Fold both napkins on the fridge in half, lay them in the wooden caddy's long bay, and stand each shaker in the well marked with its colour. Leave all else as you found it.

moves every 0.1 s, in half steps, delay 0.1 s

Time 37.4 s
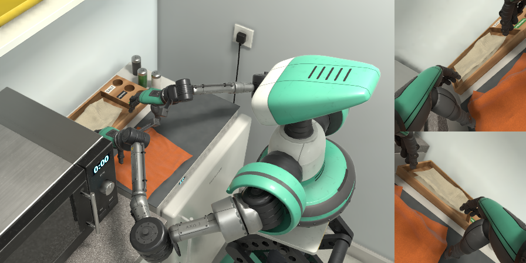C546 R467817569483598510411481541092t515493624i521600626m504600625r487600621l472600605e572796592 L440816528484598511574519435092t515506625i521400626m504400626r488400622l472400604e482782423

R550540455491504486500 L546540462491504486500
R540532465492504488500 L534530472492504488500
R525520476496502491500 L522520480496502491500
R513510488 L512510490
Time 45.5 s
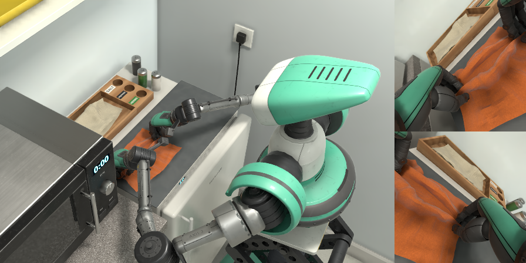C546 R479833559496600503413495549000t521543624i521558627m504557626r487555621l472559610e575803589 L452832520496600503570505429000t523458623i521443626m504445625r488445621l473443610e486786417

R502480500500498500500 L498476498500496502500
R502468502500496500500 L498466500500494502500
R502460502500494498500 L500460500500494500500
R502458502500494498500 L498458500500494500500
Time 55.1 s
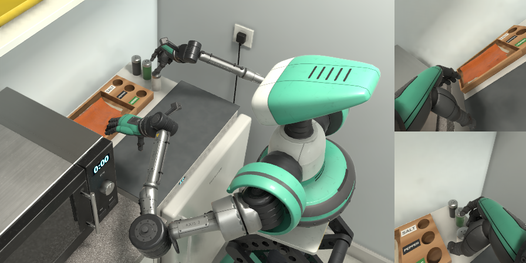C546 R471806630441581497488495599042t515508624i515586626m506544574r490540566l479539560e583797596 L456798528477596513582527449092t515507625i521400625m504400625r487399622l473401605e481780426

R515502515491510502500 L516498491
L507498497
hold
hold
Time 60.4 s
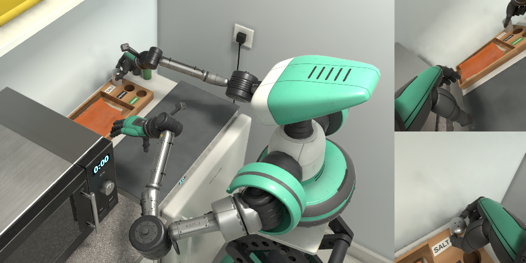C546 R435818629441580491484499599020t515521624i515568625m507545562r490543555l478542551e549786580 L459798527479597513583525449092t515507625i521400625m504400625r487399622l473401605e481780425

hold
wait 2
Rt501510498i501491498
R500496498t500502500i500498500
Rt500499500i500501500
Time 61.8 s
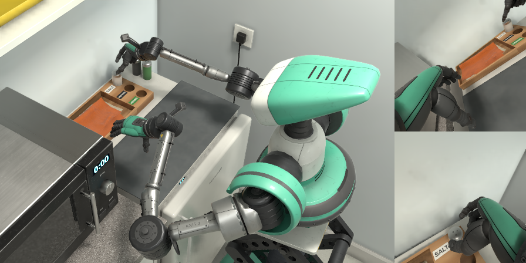C546 R438807631442581492485500599039t515510624i515583626m507543569r490540559l478540554e550783583 L459798526479597513583525449092t515507625i521400625m504400625r487399622l473401605e481780425

R576494558502508478500l501499504
R580502559501508476500
R573500553502506478500r500500502
R557502542501506484500l500500501
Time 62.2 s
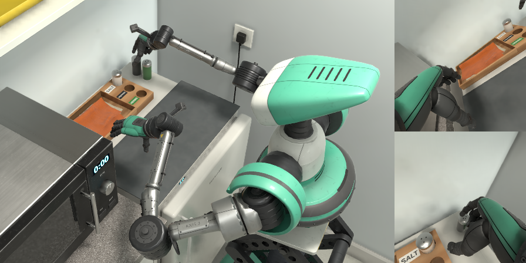C546 R453806642455589496491500600043t515507624i515586625m507543574r490541564l479539559e556782589 L459798527479597513583525449092t515507625i521400625m504400625r487399622l473401605e481781425

R537502528500504490500
R518500514r500499501
R505500503500500498500
hold
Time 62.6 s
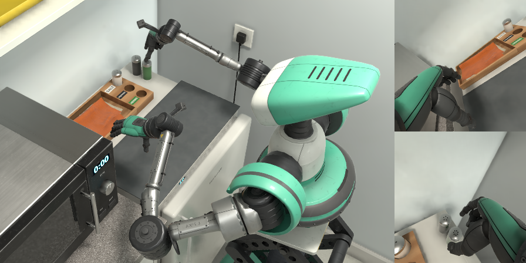C546 R462806649462592497493501600043t515507624i515586625m507543574r490541566l479539560e559782592 L459798527479597513583525449092t515507625i521400625m504400625r487399622l473401605e481781425

hold
hold
hold
R502516502t500505500i500495500
R502534502500500498500
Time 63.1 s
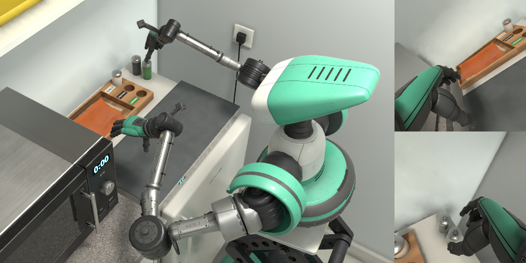C546 R462806649462593497493500600043t515507624i515586625m507543574r490540566l479539560e559782592 L459798527479597513583525449092t515507625i521400625m504400625r487399622l473401605e481781425

R504552503
R502554502t500504500i500495500
R502550500i500495500
R500534500t500503500i500495500
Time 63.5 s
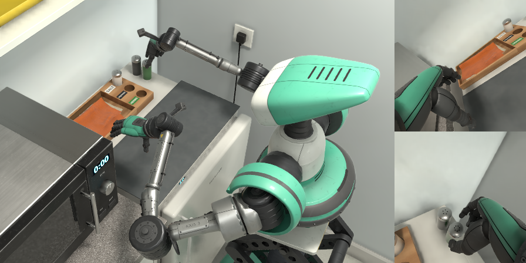C546 R463817650463593497493500600034t515513624i515579626m507543574r490540566l479539560e560785591 L459798527479597513583525449092t515507625i521400625m504400625r487399622l473401605e481781425

R500518498t500504500i500495500
Rt500504500i500495500
Rt500504500i500495500
Rt500504500i500495500
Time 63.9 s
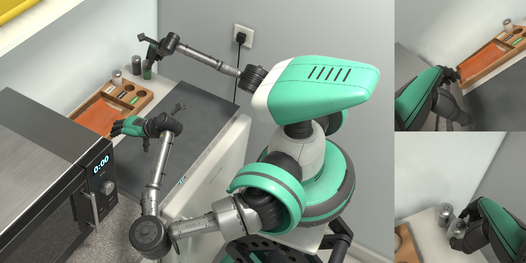C546 R463820649463593497493500600026t515517624i515573626m507543574r490540566l479539560e560787590 L459798527479597513583525449092t515507625i521400625m504400625r487399622l473401605e481781425

Rt500504500i500494500
Rt500504500i500494500
Rt500502500i500497500
R500496500t501508499i501493498m500500499r500500499l500500499
R500486500t501513497i502488496m500500497r500500497l501500497
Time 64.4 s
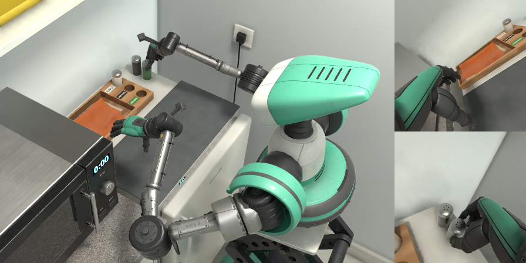C546 R463820649463593497493500600022t515519625i515569626m507543574r490540566l479539560e560787590 L459798527479597513583525449092t515507625i521400625m504400625r487399622l473401605e481781425

R500472500t501515497i502486496
R500448498t501516497i502485496m500500497r500500497l501501497e500480510
R500434492m500500497r500500497l501501497e500476510
R499436475m500500497e501486506
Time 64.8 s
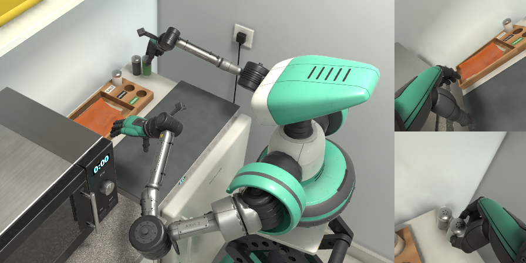C546 R462813649463593497493500600020t515520624i516568625m507544570r490540562l479539556e560785591 L459798527479597513583525449092t515507625i521400625m504400625r487399622l473401605e481781425

R497454453m500500497r500500497l500500498e504500501
R494476427e507516497
R493494411500500500500m500500497r500501497l500500498e507526493
R493504403e504530489
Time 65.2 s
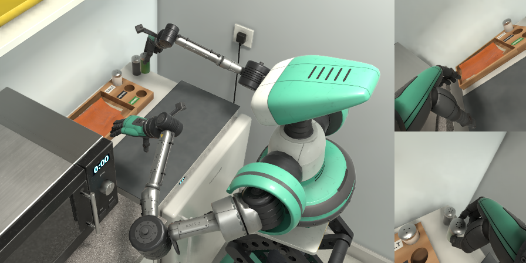C546 R461805638463593498493500600020t515521624i516568625m507544567r490540559l479540554e561784592 L459798527479597513583525449092t515507625i521400625m504400625r487399622l473401605e481780425

R493504403m500500497l500501498e499524485
R493510413m500501498r499501498
R495514432
R496518456
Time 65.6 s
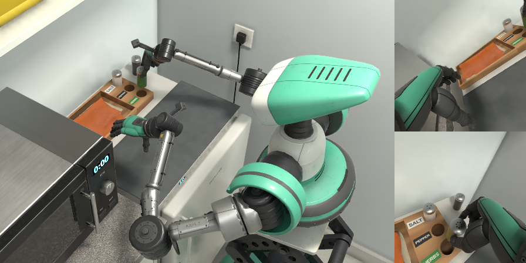C546 R460807619463593498494500600021t515521624i516568625m507544564r490541557l478541552e561790589 L459798526479597513583525449092t515507625i521400625m504400625r487399622l473401605e481780425

R498516479m500501499r500502499l500501499
hold
hold
R502498500
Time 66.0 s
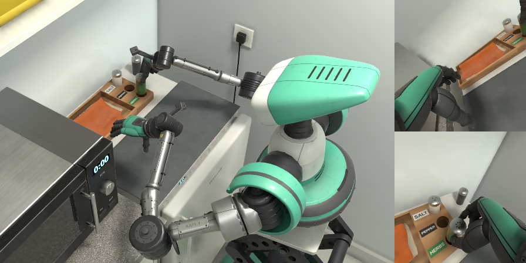C546 R459810615463593498493500600021t515521624i516568625m507545563r490543556l478542551e561792588 L459798527479597513583525449092t515507625i521400625m504400625r487399622l473401605e481780425

hold
hold
R500502498
R500506498
R500508498
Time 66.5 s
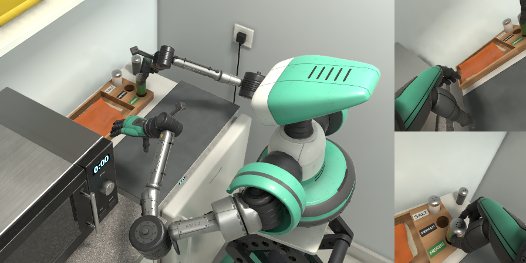C546 R460810615463593497493500600021t515521624i516568625m507545563r490543556l478542551e561792588 L459798527479597513583525449092t515507625i521400625m504400625r487399622l473401605e481780425

R500508498
R500510498
R502510500
R502510500
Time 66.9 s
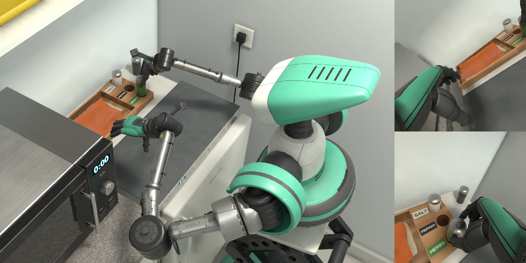C546 R460812615463593497493500600021t515521624i516568625m507545563r490543556l478542551e561793587 L459798527479597513583525449092t515507625i521400625m504400625r487399622l473401605e481780425

R500510500
R500512498
R500512498
R502510500
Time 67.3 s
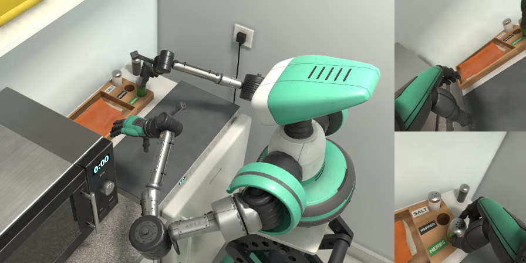C546 R460814615463593497493500600021t515521624i516568625m507545563r490543556l478542551e562794587 L459798527479597513583525449092t515507625i521400625m504400625r487399622l473401605e481780425

R500510500
R500510500
R500510500
R502508500
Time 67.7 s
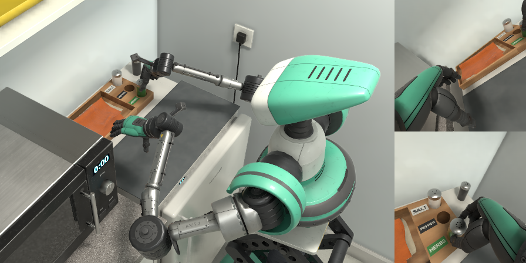C546 R460817615463593497493500600021t515521624i516568625m507545563r490543556l478542551e562795587 L459798527479597513583525449092t515507625i521400625m504400625r487399622l473401605e481780425

hold
hold
R500500500i501486497
Rt501507499i501493499
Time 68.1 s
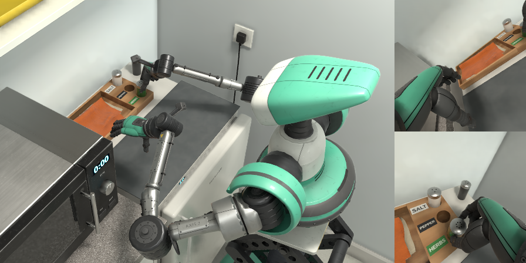C546 R460818615463593497493500600021t515521624i516568625m507545563r490543556l478542551e563796587 L459798527479597513583525449092t515507625i521400625m504400625r487399622l473401605e481780425

R500498500t500499500i501500500
R500496500i501501500
R500494500t500498500i500501500
R500486498t500498500i500502500
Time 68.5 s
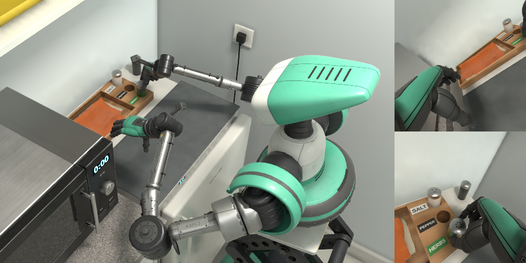C546 R460818615463593497493500600024t515519625i516569626m507545563r490543556l478542551e563796587 L459798527479597513583525449092t515507625i521400625m504400625r487399622l473401605e481780425

R500476498t500497500i500503500
R500456502t500492500i500510500m500499505r500499502l500499501
R500442508500500502500t500488500i499515500m500499506r500498506l501498505
R497446526501502506500t500492500m500500506r500498504l500498504
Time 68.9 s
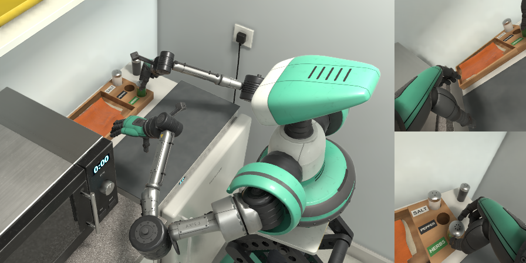C546 R460813615463593498493500600029t515515625i516574626m507545563r490543556l478541551e562794587 L459798527479597513583525449092t515507625i521400625m504400625r487399622l473401605e481780425

R493462547500504508500m499500506r500499507l501499506e497476514
R489482573499506514500m499499505r500499505e501478515
R486496589498506518500m500499504r500499505l501500504
R485504597500506518500r500500502
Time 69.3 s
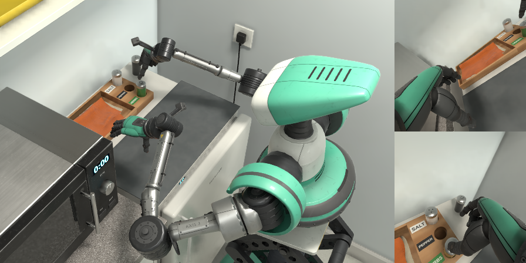C546 R458805624457590498496500600043t515507625i515586626m506544572r490541564l479539557e561789589 L459798526479597513583525449092t515507625i521400625m504400625r487399622l473401605e481780425

R485506597500506518500m500500501r500500501
R485504593500506520500m500500501
R487506587500506518500
R491504567501504515500
